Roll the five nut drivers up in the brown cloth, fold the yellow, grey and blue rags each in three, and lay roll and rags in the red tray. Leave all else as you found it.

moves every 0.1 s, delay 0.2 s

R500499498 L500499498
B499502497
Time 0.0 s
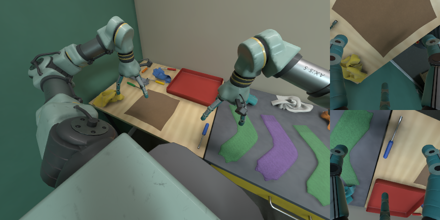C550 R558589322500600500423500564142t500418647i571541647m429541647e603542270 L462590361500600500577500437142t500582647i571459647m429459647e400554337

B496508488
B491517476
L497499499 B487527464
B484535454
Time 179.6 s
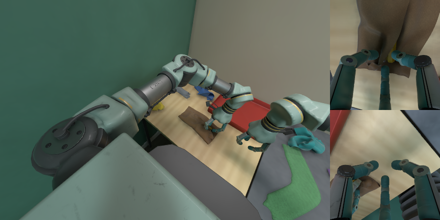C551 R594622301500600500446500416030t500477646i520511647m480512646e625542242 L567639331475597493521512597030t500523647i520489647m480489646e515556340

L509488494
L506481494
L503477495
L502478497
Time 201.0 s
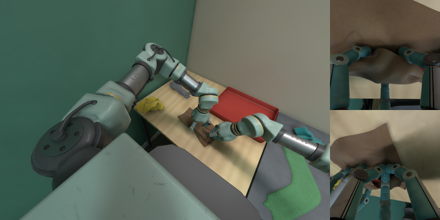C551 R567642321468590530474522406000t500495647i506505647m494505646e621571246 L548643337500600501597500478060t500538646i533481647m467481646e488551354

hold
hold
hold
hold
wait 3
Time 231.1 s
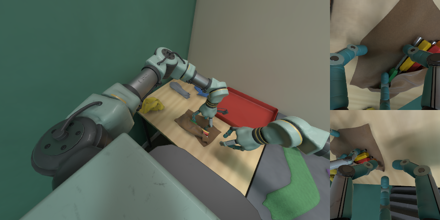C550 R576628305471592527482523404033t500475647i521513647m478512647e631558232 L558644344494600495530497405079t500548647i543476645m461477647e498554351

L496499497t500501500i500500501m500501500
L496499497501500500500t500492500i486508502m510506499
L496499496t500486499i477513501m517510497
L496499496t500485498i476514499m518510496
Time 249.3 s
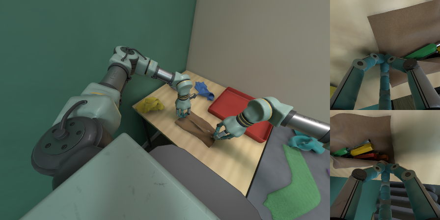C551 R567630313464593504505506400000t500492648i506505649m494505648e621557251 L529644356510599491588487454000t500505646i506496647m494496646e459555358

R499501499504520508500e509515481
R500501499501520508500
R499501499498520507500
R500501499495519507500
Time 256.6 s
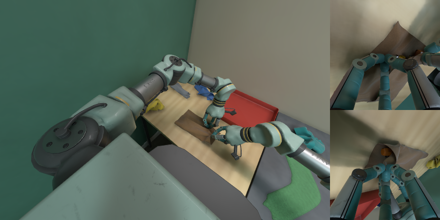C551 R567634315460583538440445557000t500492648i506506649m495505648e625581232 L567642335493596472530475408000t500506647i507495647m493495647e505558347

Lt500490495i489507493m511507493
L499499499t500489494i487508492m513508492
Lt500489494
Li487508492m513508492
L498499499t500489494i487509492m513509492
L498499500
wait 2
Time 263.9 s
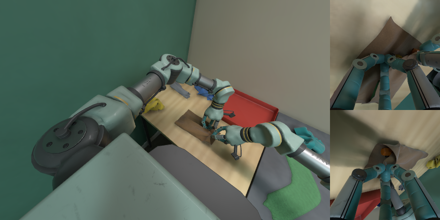C551 R567634315460583538440445557000t500492648i506506649m495505648e625581232 L564643332493596472530475408000t500505647i506496647m494496646e503558348

Lt500490495i489507493m511507493
L497499498t500493497i493505496m507505496
Lt500494498i494504497m506505497
Lt500494497
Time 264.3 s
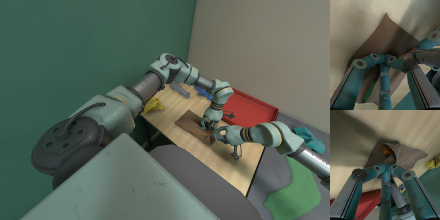C551 R567634315460583538440445557000t500492648i506506649m495505648e625581232 L563642330493596472531475408000t500505647i506496647m494496647e502558349

hold
Li493505496m507505496
hold
hold
hold
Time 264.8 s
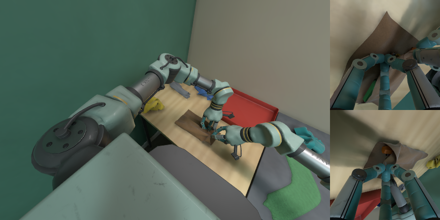C551 R567634315460583538440445557000t500492648i506506649m495505648e625581232 L563642330493596472531475408000t500506647i507495647m494495647e501558349

L502498502t500494497
R499499500 L505497506t500501499i499501498m501501498
L509495512t500513499i510495499m490495499
R499500501 L509494517501498499500t500516499i517491499m483491499
R500501501 L505490519503495498500t500519500i516491500m484491500
R501503502 L498487519504492497500
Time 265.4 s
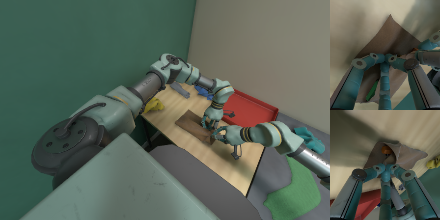C551 R567634316460583538440445557000t500492648i506506649m495505648e625581232 L564642332493596472530475408002t500509647i508495646m492495646e503558348

R502504502 L493485519505490497500
R502504502 L490485518505489497500
R502503502 L489486517505487498500
R502503501 L488487517504486498500
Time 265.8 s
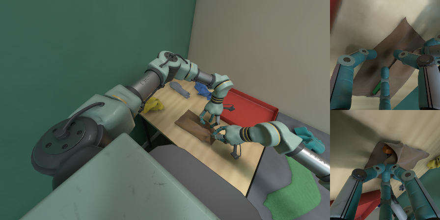C551 R568636316459583538440445557000t500492648i506506649m495505648e625581232 L565638340498597475537478410038t500527647i523486646m477486646e500555350

R502502501 L486490517504483500500
R501502501 L485491516503482500500
R501501501 L484492515503481501500
R501501500 L483493515502481500500
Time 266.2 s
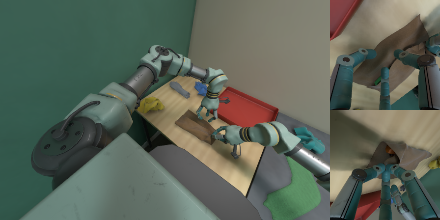C551 R569637317459583538440445557000t500492648i506506649m495505648e625582232 L561634346504598481552482417039t500528647i524486646m476486646e493552353

R501501500 L484493515502480500500
R501502500 L484493515502480500500e485493504
R501502500e499499502 L485493514502481501500e486493503
R501502500 L484493514502482501500
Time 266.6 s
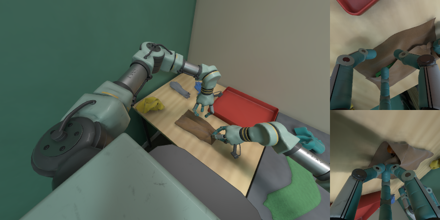C551 R569638318460583538440445557000t500492648i506506649m495505648e625583232 L556632352507599485571484431039t500528647i524486646m476486646e485550355

L487494512502485500500
R500501500 L490496509502488500500
R500500499
L498497501
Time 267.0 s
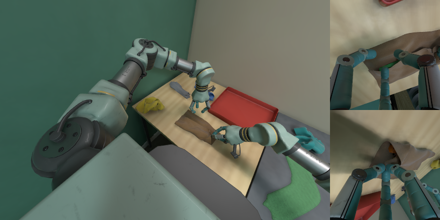C551 R570639318460583538440445557000t500492648i506506649m495505648e624583233 L551630358510599490585486449039t500528647i524486646m476486646e479548356

hold
hold
hold
hold
hold
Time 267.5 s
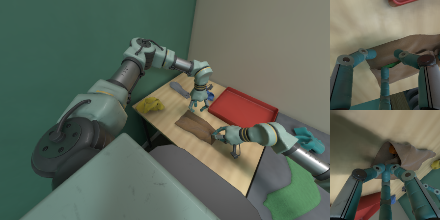C551 R570640318460583538440445557000t500492648i506506649m495505648e624583233 L550630359510599491588487453039t500528647i524486646m476486646e477547357

hold
L500498498
hold
L500498498500499500500
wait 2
L499499499
Rt500512494i485489490m512491492
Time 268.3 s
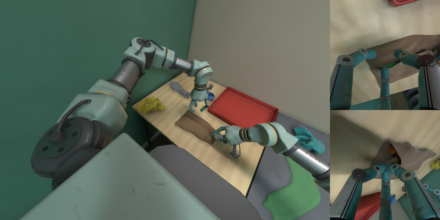C551 R570640318460583538440445557000t500492648i506506649m495505648e624583233 L550630359510599491588487454039t500528647i524486646m476486646e477547357

Rt500503496i496495494m503496495
Rt500492498i507501497m492502498
Rt500489499i512504498m488505500
Rt500488500i513505499m487506501
Rt500493500i508504500m492504501
Rt500498500i503502500m497501500
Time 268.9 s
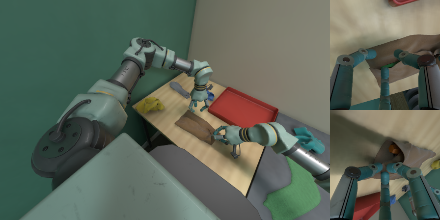C551 R570640318460583538440445557014t500484646i512507646m487508646e624583233 L550630359510599491588487454039t500528647i524486646m476486646e477547357

hold
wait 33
R502496497t500495500i505503500m496503500
R505492494t500492500i507504500m494504500
R509487492500498498500t500493500
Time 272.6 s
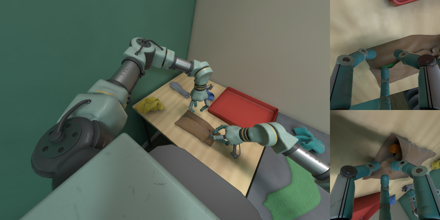C551 R570640318460583538440445557025t500480647i518510646m482510647e624583233 L550630359510599491588487454039t500528647i524486646m476486646e477547357

R511485491500495496500
R510486496499491493500
R508490501498488490500
R505492506498486488500
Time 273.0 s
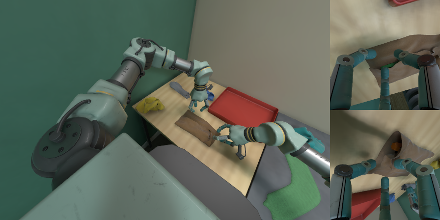C551 R574636316461584537436447555039t500472647i524514646m476514647e626580231 L550630359510599491588487454039t500528647i524486646m476486646e477547357

R505492507498485487500
R504492506498484487500
R505492506498484487500
R504493506497485487500
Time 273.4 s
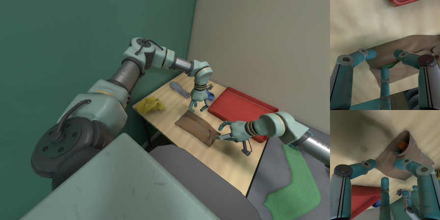C551 R576633317468590528420458544040t500472647i524514646m476514647e626572237 L550630359510599491588487454039t500528647i524486646m476486646e477547357

R504495507497485487500
R502498507495485488500
R500501507494485488500
R499503506493485489500
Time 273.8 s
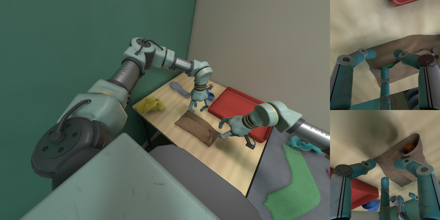C551 R578632320478596520408473528040t500472647i524514646m476514647e623564245 L550630359510599491588487454039t500528647i524486646m476486646e477547357

R499504506493485489500
R499504506493486489500
R499504506493486489500
R499503505494488490500
